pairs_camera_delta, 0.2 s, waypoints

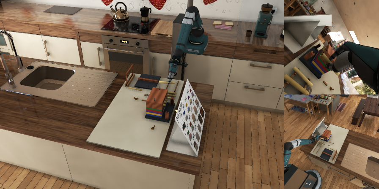R 200 -95 1909, -32 92 24, -21 18 -96, 4, tips 15 33 124, 16 60 126, 7 44 66. Base. Camera 1227, -2 -81 -59

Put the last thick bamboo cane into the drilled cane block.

position x=-1 y=+0 z=+0 rotation rx=+0.0 ry=+0.0 rz=-0.1 grip=-4 thumb thumb_x=+1 thumb_y=+5 thumb_z=-1 index index_x=+1 index_y=-4 index_z=-1 middle middle_x=+0 middle_y=+0 middle_z=+0 | base forward=+54 left=-1 turn_left=-1.6
